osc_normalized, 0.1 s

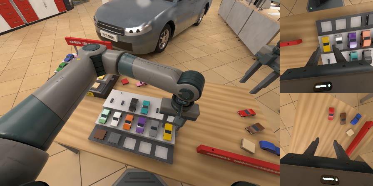R 504 -518 233, 0 1 -100, -100 -1 0, 64. L 356 -144 118, 0 0 -100, 26 97 0, 52. Base. Head 0 48. Camera 134 -4 595, 67 0 -75, 0 -100 0

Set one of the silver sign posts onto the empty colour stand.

[0.002, 0.002, 0.000, 0.000, 0.000, 0.000, 0.00, 0.002, 0.002, 0.000, 0.000, 0.000, 0.000, 0.18, -0.001, 0.000, -0.019, 0.000, 0.000]
